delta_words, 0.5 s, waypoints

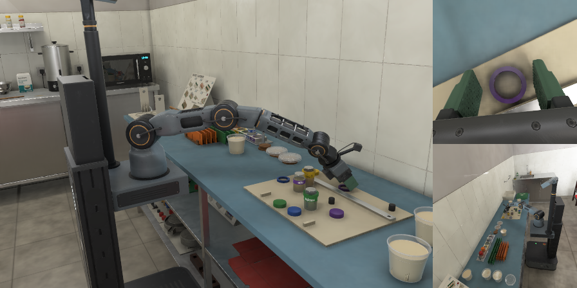R 451 551 1254, 60 80 10, 16 0 -99, 66. Base. Camera 1390, -1 30 95, 100 4 0

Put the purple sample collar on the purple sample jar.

R down 7 tipaway 0 B500500500
